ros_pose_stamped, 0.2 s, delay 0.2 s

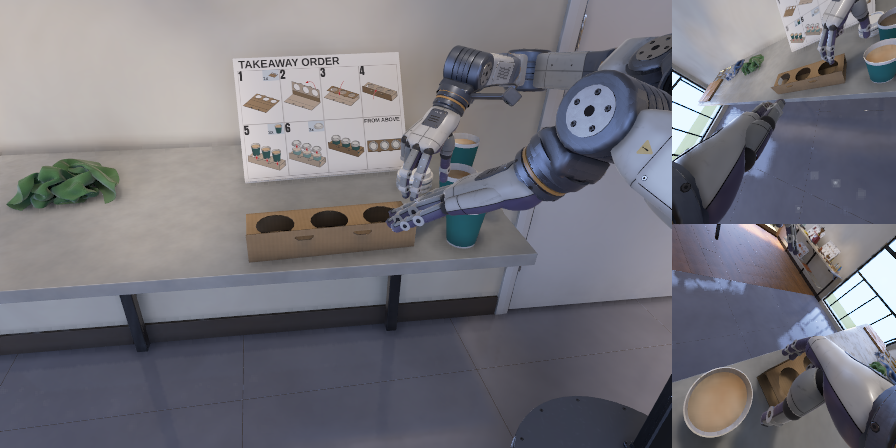R 454 -218 883, 3 2 -100, 71 70 4, 92, tips 15 -7 124, 24 100 125, 6 101 125, -10 40 66, -21 39 60. L 466 107 953, 0 0 -100, -75 66 0, 31, tips 56 -104 75, 27 -144 96, 5 -156 100, -18 -144 98, -40 -123 85. Base. Camera 640 563 1279, -2 -85 -52, -100 2 0
right_pose: {position: {x: 0.4537, y: -0.2175, z: 0.8830}, orientation: {x: 0.388, y: 0.921, z: 0.015, w: 0.012}}
right_gripper: {position: 0.0925}
right_thumb: {thumb_x: 0.0154, thumb_y: -0.0073, thumb_z: 0.1240}
right_index: {index_x: 0.0238, index_y: 0.0999, index_z: 0.1254}
right_middle: {middle_x: 0.0064, middle_y: 0.1006, middle_z: 0.1250}
right_ring: {ring_x: -0.0097, ring_y: 0.0402, ring_z: 0.0661}
right_little: {little_x: -0.0214, little_y: 0.0390, little_z: 0.0597}
left_pose: {position: {x: 0.4660, y: 0.1073, z: 0.9527}, orientation: {x: -0.410, y: 0.912, z: -0.001, w: 0.000}}
left_gripper: {position: 0.0311}
left_thumb: {thumb_x: 0.0560, thumb_y: -0.1036, thumb_z: 0.0747}
left_index: {index_x: 0.0269, index_y: -0.1437, index_z: 0.0962}
left_middle: {middle_x: 0.0048, middle_y: -0.1557, middle_z: 0.0996}
left_ring: {ring_x: -0.0176, ring_y: -0.1445, ring_z: 0.0979}
left_little: {little_x: -0.0398, little_y: -0.1231, little_z: 0.0853}
base: {forward: 0.0000, left: 0.0000, turn_left: 0.000}

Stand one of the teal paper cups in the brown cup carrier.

right_pose: {position: {x: 0.3889, y: -0.2127, z: 0.8832}, orientation: {x: 0.267, y: 0.964, z: 0.003, w: 0.003}}
right_gripper: {position: 0.0927}
right_thumb: {thumb_x: 0.0149, thumb_y: -0.0066, thumb_z: 0.1239}
right_index: {index_x: 0.0239, index_y: 0.1000, index_z: 0.1253}
right_middle: {middle_x: 0.0064, middle_y: 0.1008, middle_z: 0.1248}
right_ring: {ring_x: -0.0100, ring_y: 0.0399, ring_z: 0.0658}
right_little: {little_x: -0.0209, little_y: 0.0394, little_z: 0.0596}
left_pose: {position: {x: 0.4659, y: 0.1073, z: 0.9528}, orientation: {x: -0.410, y: 0.912, z: 0.000, w: 0.001}}
left_gripper: {position: 0.0305}
left_thumb: {thumb_x: 0.0552, thumb_y: -0.1037, thumb_z: 0.0747}
left_index: {index_x: 0.0270, index_y: -0.1437, index_z: 0.0963}
left_middle: {middle_x: 0.0047, middle_y: -0.1558, middle_z: 0.0996}
left_little: {little_x: -0.0399, little_y: -0.1232, little_z: 0.0855}
base: {forward: 0.0000, left: -0.0001, turn_left: 0.000}
